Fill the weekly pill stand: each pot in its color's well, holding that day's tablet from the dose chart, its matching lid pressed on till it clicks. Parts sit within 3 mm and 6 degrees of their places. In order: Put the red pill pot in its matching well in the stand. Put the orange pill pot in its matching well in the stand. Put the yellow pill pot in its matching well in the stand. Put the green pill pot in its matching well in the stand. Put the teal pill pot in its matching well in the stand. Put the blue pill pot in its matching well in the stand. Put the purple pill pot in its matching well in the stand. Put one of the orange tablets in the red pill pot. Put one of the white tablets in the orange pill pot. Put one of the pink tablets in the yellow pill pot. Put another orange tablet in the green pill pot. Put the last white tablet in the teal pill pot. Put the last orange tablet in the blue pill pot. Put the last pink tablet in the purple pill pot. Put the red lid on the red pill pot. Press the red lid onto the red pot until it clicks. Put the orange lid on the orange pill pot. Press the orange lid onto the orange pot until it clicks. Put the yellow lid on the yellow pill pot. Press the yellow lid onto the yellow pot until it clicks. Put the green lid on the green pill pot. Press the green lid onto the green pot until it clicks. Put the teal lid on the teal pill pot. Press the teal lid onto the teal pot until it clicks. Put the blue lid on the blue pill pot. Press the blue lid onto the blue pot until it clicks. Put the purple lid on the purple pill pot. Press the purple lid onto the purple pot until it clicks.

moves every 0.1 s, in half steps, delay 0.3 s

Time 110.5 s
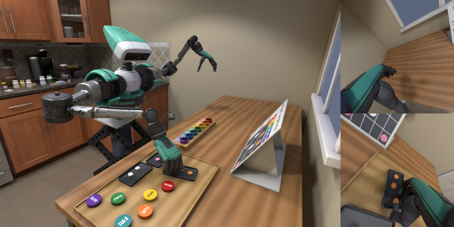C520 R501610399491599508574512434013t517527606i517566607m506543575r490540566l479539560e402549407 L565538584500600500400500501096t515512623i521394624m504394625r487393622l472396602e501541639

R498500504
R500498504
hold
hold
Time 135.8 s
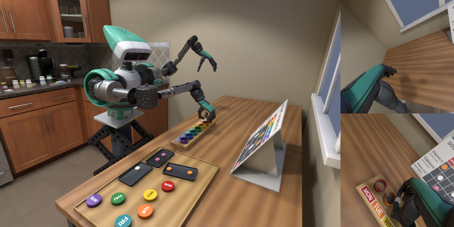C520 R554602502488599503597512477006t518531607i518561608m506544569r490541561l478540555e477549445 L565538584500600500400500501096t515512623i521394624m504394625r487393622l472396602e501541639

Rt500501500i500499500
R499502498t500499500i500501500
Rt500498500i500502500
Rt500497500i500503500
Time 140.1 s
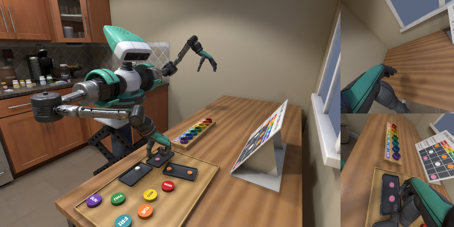C520 R489607414489599494589512544013t518527607i517567608m506544574r490540566l479539559e391550409 L565538584500600500400500501096t515512623i521394624m504394625r487393622l472396602e501541639

R495520518
R496522512
R498520504
R500514500
R500506500
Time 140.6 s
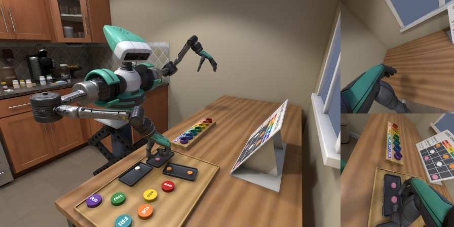C520 R488609416489599494589512544013t518527607i517567608m506544574r490540566l479539559e390550409 L565538584500600500400500501096t515512623i521394624m504394625r487393622l472396602e501541639

hold
Rt500503499i500497500
Rt500505499i501495500
R500500500t500505500
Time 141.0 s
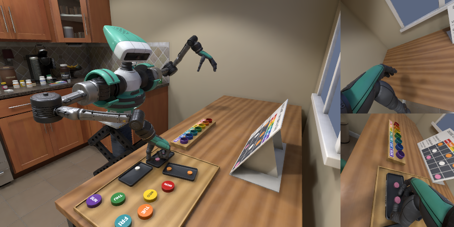C520 R488612416489599494589512544013t518527607i517567607m506544574r490540566l479539559e390550409 L565538584500600500400500501096t515512623i521394624m504394625r487393622l472396602e501541639

Ri501495500
Ri500495500
Rt500498499i500499499
Rt500499499i500499499m500500498r500500498l500500499
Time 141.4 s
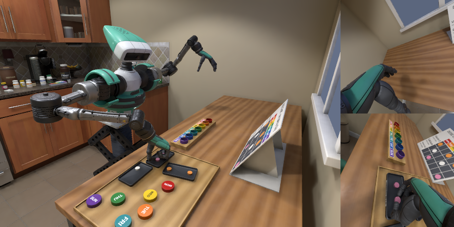C520 R488612416489599494589512544006t518532606i518562608m506544574r490540566l479539559e390550409 L565538584500600500400500501096t515512623i521394624m504394625r487393622l472396602e501541639

Rt500502499i500498499m500500497r500500497l500500498
Rm500500497l500500497
Ri500497499m500500497r500500497
Rr500501498
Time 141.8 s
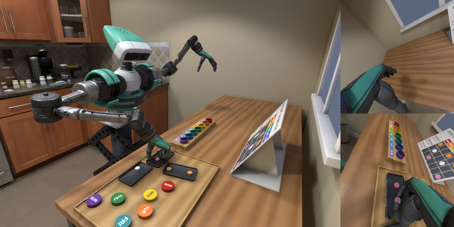C520 R488612416489599494589512544007t517530606i518561607m506544573r490540565l479539559e390550409 L565538584500600500400500501096t515512623i521394624m504394625r487393622l472396602e501541639

R500496500m500500498l500501499
R501474502500502500500
R505450508500504500500
R523440533500508500500
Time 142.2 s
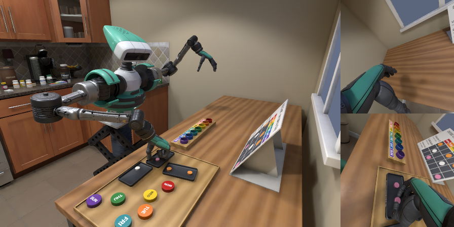C520 R488612416489599494589512544006t517531607i518561608m507544570r490541562l479539556e390550409 L565538584500600500400500501096t515512623i521394624m504394625r487393622l472396602e501541639

R542446556501514502500
R557466573501518502500e554494485
R564486580500520500500
R567494583499522498500
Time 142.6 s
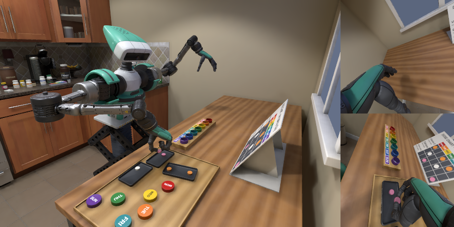C520 R491602421489599495591512540006t517531607i518561608m507544569r490541561l478540556e391549409 L565538584500600500400500501096t515512623i521394624m504394625r487393622l472396602e501541639

R565500584500524500500
R563500586500526500500
R565502584499528498500
R565502584501528497500e602494516
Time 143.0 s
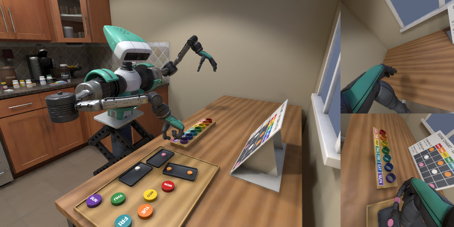C520 R507599441487599497596513523006t517531607i518561608m507544569r490541561l478540556e411549406 L565538584500600500400500501096t515512623i521394624m504394625r487393622l472396602e501541639

R565504584502528499500
R565502584500526500500
R563504586500526500500
R563504586501524497500
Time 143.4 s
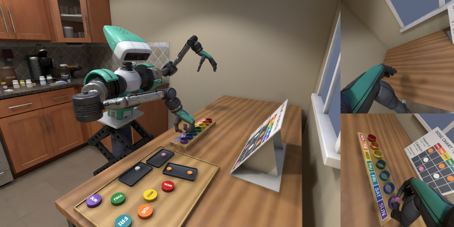C520 R522600459487599500599513503006t517531607i518561608m507544569r490541561l478540556e434548409 L565538584500600500400500501096t515512623i521394624m504394625r487393622l472396602e501541639

R563506586501520497500e592496560
R561506582500518500500
R557504575500514500500
R544504559500510500500
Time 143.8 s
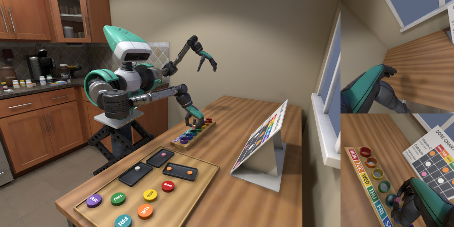C520 R536601478488599502598513486006t517531607i518561608m507544569r490541561l478540556e456548420 L565538584500600500400500501096t515512623i521394624m504394625r487393622l472396602e501541639

R530502540499506498500
R514502519501504497500
hold
hold
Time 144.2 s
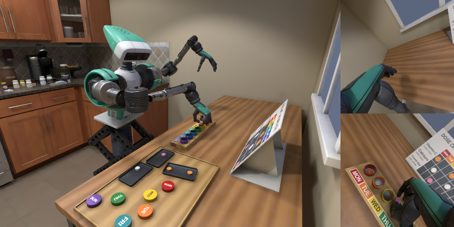C520 R546601490487599503597513478006t517531607i518561608m507544569r490541561l478540556e467549431 L565538584500600500400500501096t515512623i521394624m504394625r487393622l472396602e501541639

hold
hold
hold
hold
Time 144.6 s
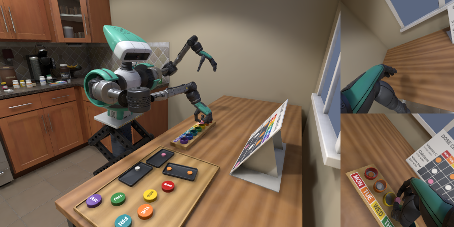C520 R547602492488599503596512477006t517531607i518561608m507544569r490541561l478540556e469549433 L565538584500600500400500501096t515512623i521394624m504394625r487393622l472396602e501541639

R502506515
R504512526
R503514519
R501512506i501498499
R500506500t500501500i500499500
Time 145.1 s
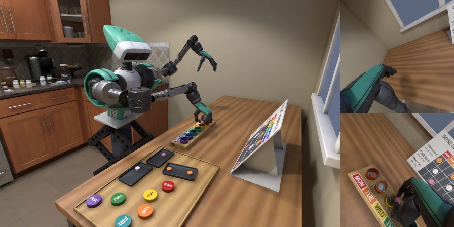C520 R547603494488599503597512477006t517531607i518561608m507544569r490541561l478540556e470549434 L565538584500600500400500501096t515512623i521394624m504394625r487393622l472396602e501541639

Rt500499500i500501500
Rt500498500
R500500500t500497500i500503500
Rt500496500i499505500m500500502r500500502l500500501
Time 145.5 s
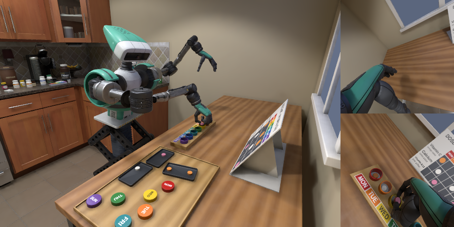C520 R548605495488599503597512477006t517531607i518561608m507544569r490541561l478540556e471551436 L565538584500600500400500501096t515512623i521394624m504394625r487393622l472396602e501541639

Rt500498500m500500504l500499502
Rr500499503l500499503
Rm500500503r500500502
Rr500500502
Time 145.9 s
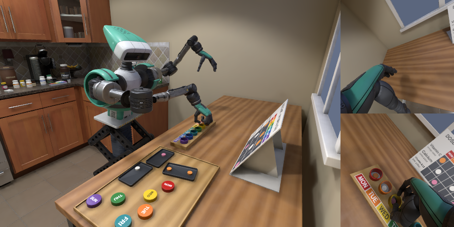C520 R548605495488599503597512477012t517527607i518565608m507544570r490541562l478540556e471551436 L565538584500600500400500501096t515512623i521394624m504394625r487393622l472396602e501541639

Rr500500502l501500501
hold
Rm500500501
R498498497
R489488483e490486485
R480478461500502500500
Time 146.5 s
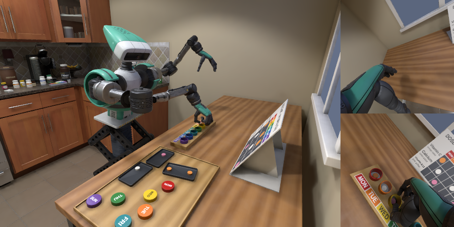C520 R548605495488599503597512477013t517527607i517566608m507544574r490541566l479539559e471551436 L565538584500600500400500501096t515512623i521394624m504394625r487393622l472396602e501541639

R467482433500506500500
R455492410500508500500
R449498400498510501500e429496436
R450500397498512501500e422494440
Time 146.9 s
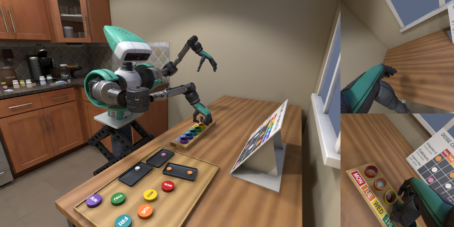C520 R545602489489599503596512476013t517527607i517566608m507544574r490541566l479539559e468549432 L565538584500600500400500501096t515512623i521394624m504394625r487393622l472396602e501541639

R451500399500514500500e419498447
R449502400501516502500e419500454
R449502400499516503500e419500461
R451502399498516501500e415500466
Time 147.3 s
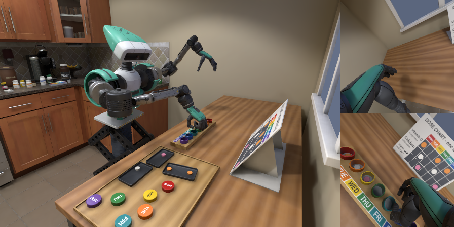C520 R534602468489599504594511467013t517527607i517566608m507544574r490541566l479539559e453548418 L565538584500600500400500501096t515512623i521394624m504394625r487393622l472396602e501541639

R451504399498516501500e417502474
R449506400499516503500e422502481
R449508400501516502500e420502486
R451510399500516500500e421502491
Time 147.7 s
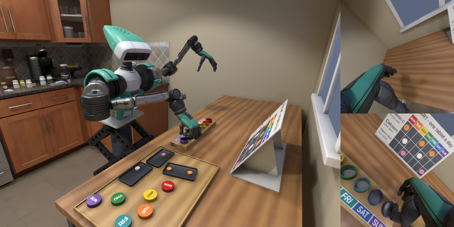C520 R522602446490599505589512456013t517527607i517566608m507544574r490541566l479539559e434548409 L565538584500600500400500501096t515512623i521394624m504394625r487393622l472396602e501541639

R451508399498516501500
R450510402498514501500
R451510403500510500500
R454510408500508500500
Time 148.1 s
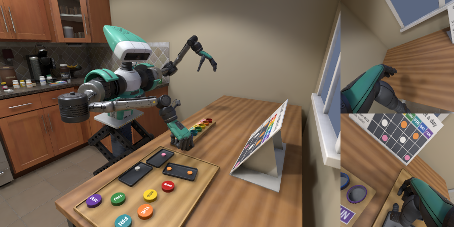C520 R511604424490599507583512446013t517527607i517566608m507544574r490541566l479539559e416549406 L565538584500600500400500501096t515512623i521394624m504394625r487393622l472396602e501541639

R464506428500506500500
R474504450500504500500
R487502475
R497500492498502501500
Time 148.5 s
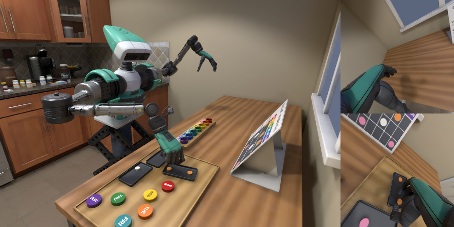C520 R501606403490599508579512439013t517527607i517566608m507544574r490541566l479539559e402550407 L565538584500600500400500501096t515512623i521394624m504394625r487393622l472396602e501541639

hold
R500498500
hold
hold
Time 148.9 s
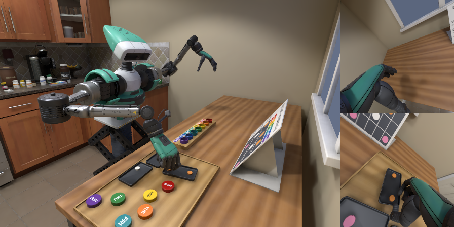C520 R498607399490599508578513438013t517527607i517566608m507544574r490541566l479539559e399550407 L565538584500600500400500501096t515512623i521394624m504394625r487393622l472396602e501541639

hold
R508510505
R515520509
R511522507
R504516502
R505510497
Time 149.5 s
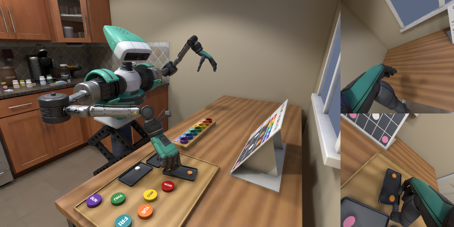C520 R499608399490599507578512438013t517527607i517566608m507544574r490541566l479539559e399550407 L565538584500600500400500501096t515512623i521394624m504394625r487393622l472396602e501541639

R507504493
R511502491
R511500491
R503500498
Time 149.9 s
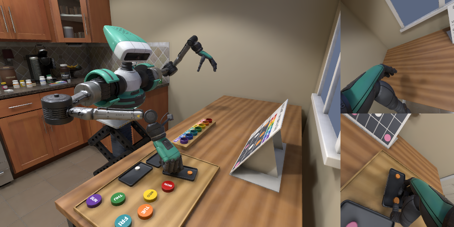C520 R501611400490599508578513438013t517527607i517566608m507544574r490541566l479539559e401551407 L565538584500600500400500501096t515512623i521394624m504394625r487393622l472396602e501541639

R498500504
R496498505
R499496503
hold
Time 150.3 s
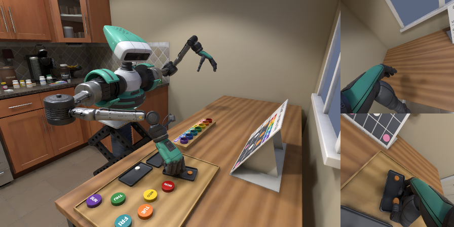C520 R503612398490599508578513438013t517527607i517566608m507544574r490541566l479539559e403551406 L565538584500600500400500501096t515512623i521394624m504394625r487393622l472396602e501541639

R501498502
hold
hold
hold
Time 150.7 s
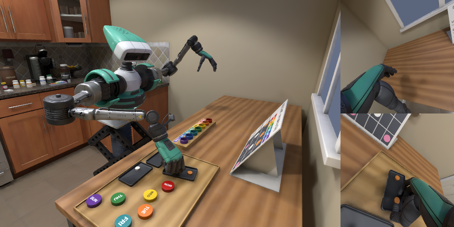C520 R502611399490599507578513438013t517527607i517566608m507544574r490541566l479539559e403551407 L565538584500600500400500501096t515512623i521394624m504394625r487393622l472396602e501541639

hold
hold
R501502502
R499504503
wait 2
Rt500503500i500497500
Rt500505500i501495500
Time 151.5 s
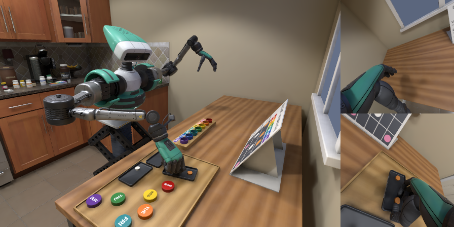C520 R503612399490599507578512438013t517527607i517566608m507544574r490541566l479539559e403551406 L565538584500600500400500501096t515512623i521394624m504394625r487393622l472396602e501541639

Ri501495500
Ri501495500
Ri500495500
Rt500498499i500499499
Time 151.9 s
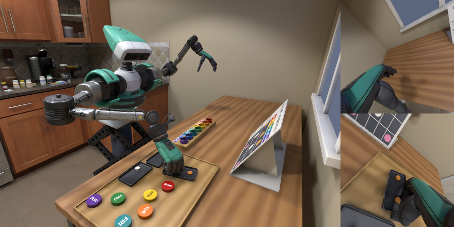C520 R502612399490599507578512438007t517531607i518562608m507544574r490541566l479539559e403551407 L565538584500600500400500501096t515512623i521394624m504394625r487393622l472396602e501541639

Rt500500498i500498498m500500498r500500498l500500499
Rm500500497r500500497l500500498
Rt500503499i500497499m500500497l500500497
Rm500500497r499500497
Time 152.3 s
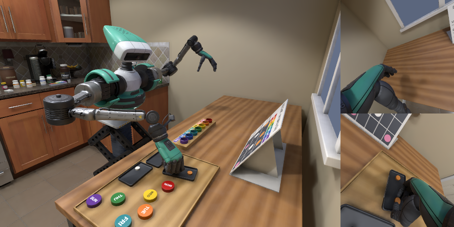C520 R502612399490599507578512438007t517530607i518560608m507544574r490541566l479539559e403551407 L565538584500600500400500501096t515512623i521394624m504394625r487393622l472396602e501541639

Rm500500497
R501496502l500501499
R500472504r500501499
R506446513
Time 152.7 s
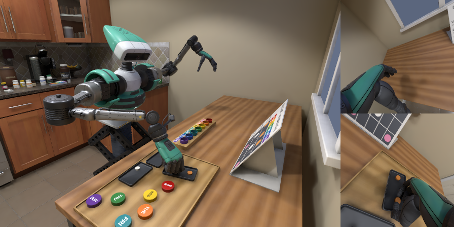C520 R502612399490599507578512438006t517531607i518561608m507544570r490540562l479539556e403551407 L565538584500600500400500501096t515512623i521394624m504394625r487393622l472396602e501541639

R517440542e515482498
R530450573
R539468591500500500500
R544488600
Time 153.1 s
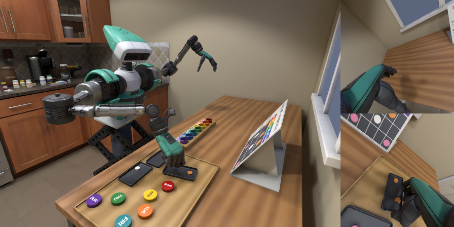C520 R503604402490599507578512438006t517531607i518561608m507544569r490541561l478540556e403550406 L565538584500600500400500501096t515512623i521394624m504394625r487393622l472396602e501541639

R543500603
R544502604e577494506
R543500603
R543500603
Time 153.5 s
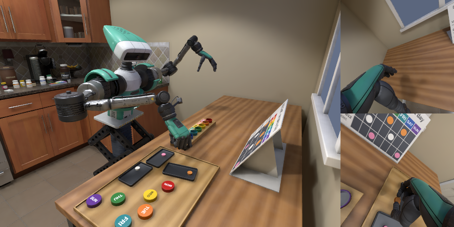C520 R512599422490599508578512438006t518531607i518561608m507544569r490541561l478540556e414548406 L565538584500600500400500501096t515512623i521394624m504394625r487393622l472396602e501541639

R543502605
R542504604e591498535
R543506603e591496544
R543506603e587500549
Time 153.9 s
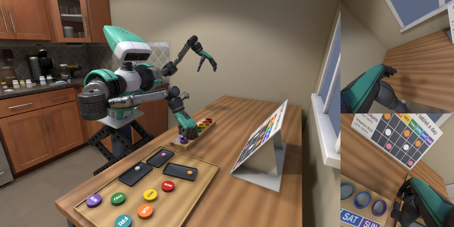C520 R522599444490599507578512438006t518531607i518561608m507544569r490541561l478540556e432547409 L565538584500600500400500501096t515512623i521394624m504394625r487393622l472396602e501541639

R541506602e582504555
R538506594e574504558
R531504575502500499500e554502549
R520504551
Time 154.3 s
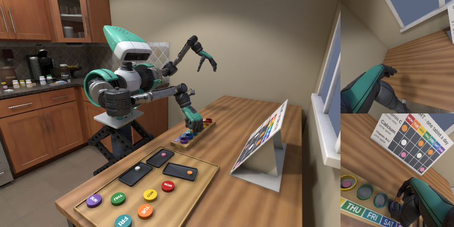C520 R531601467490599507578512438006t518531607i518561608m507544569r490541561l478540556e452547418 L565538584500600500400500501096t515512623i521394624m504394625r487393622l472396602e501541639

R512500526
R503500508
hold
hold
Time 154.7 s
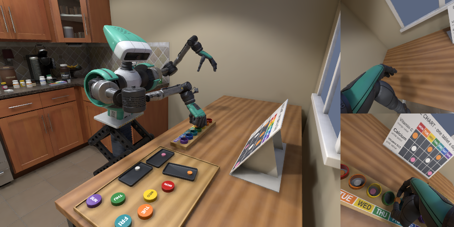C520 R538602481490599507578512438006t518531607i518561608m507544569r490541561l478540556e465548428 L565538584500600500400500501096t515512623i521394624m504394625r487393622l472396602e501541639

hold
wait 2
R510504508
R518510517
R514514515
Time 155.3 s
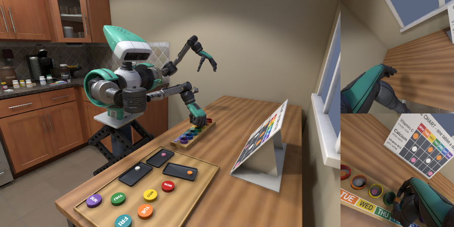C520 R538602482491599508578512438006t518531607i518561608m507544569r490541561l478540556e466548429 L565538584500600500400500501096t515512623i521394624m504394625r487393622l472396602e501541639

R504514507t500501499
Ri500499500
Rt500499500i500501500
R499500498t500498500i500502500
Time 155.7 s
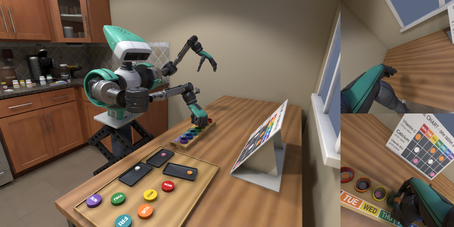C520 R541604484491599508578512438006t518531607i518561608m507544569r490541561l478540556e468549432 L565538584500600500400500501096t515512623i521394624m504394625r487393622l472396602e501541639

Rt500497500
Rt499496500i499505500m500500501r500500501l500500501
Rt500498500m500500503r500500502l500499502
Rm500500504l500499503
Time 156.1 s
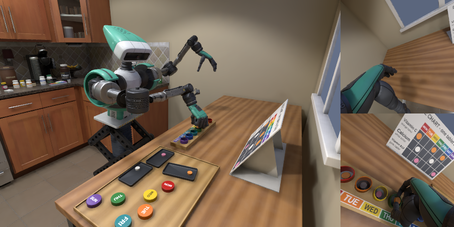C520 R540605484491599508578512438007t518530607i518562608m507544569r490541561l478540556e468550432 L565538584500600500400500501096t515512623i521394624m504394625r487393622l472396602e501541639

Rm500500504r500500502
Rr500500502
Ri500500499l501500501
hold
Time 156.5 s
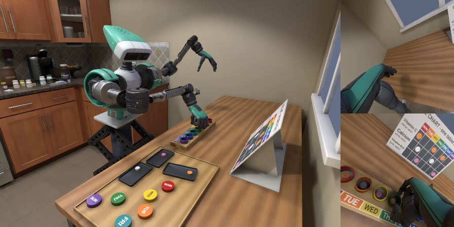C520 R540605484491599508578512438013t517527607i517566608m507544571r490541563l478540557e468550432 L565538584500600500400500501096t515512623i521394624m504394625r487393622l472396602e501541639

Rr500499501
R499496498500502500500
R487488487500510500500
R475480471500522500500
R455484450500526500500e469488465
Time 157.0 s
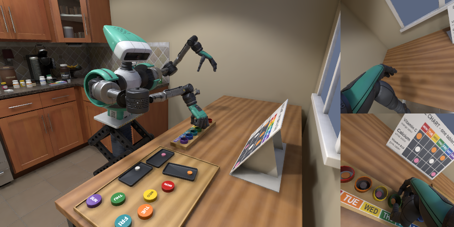C520 R540605484491599508578512438013t518527607i517567608m507544574r490541565l479539559e468550432 L565538584500600500400500501096t515512623i521394624m504394625r487393622l472396602e501541639

R440492431500526500500
R432498422498526501500
R429498422499528503500
R429500422501528502500e431498454
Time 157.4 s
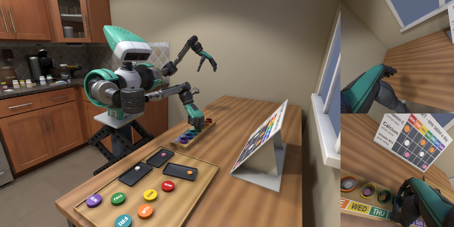C520 R533602476492599509567512427013t518527607i517567607m507544574r490540566l479539559e464548428 L565538584500600500400500501096t515512623i521394624m504394625r487393622l472396602e501541639

R429500422498528501500e425496455
R431502420498528501500e421498460
R431502420499526503500
R429504422499526503500
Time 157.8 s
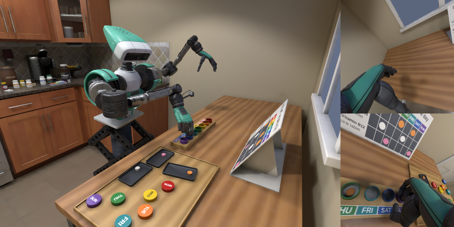C520 R518602459495599511550512414013t518527607i517567607m507544574r490540566l479539559e450548416 L565538584500600500400500501096t515512623i521394624m504394625r487393622l472396602e501541639

R429504422498528501500
R431506420500528500500
R429506422501526502500
R431508423499526503500
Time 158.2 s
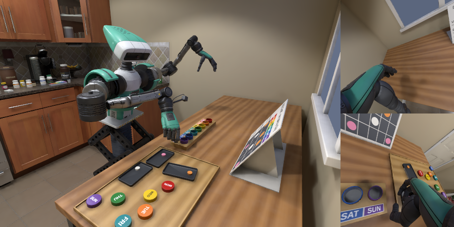C520 R503602442496599512532512406013t518527607i517567607m507544574r490540566l479539559e431549408 L565538584500600500400500501096t515512623i521394624m504394625r487393622l472396602e501541639

R431508423498528501500
R432508422498528501500
R432508422498526501500
R434508426500526500500
